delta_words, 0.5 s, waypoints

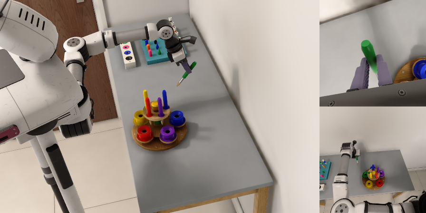R 13 1152 1501, 37 93 -1, 11 -5 -99, 16. Base. Camera 1334, -6 67 74, 100 10 0

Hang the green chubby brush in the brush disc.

R left 41 up 45 away 5 tipnear 4 cw 32 tipright 18 close 7 B500500500
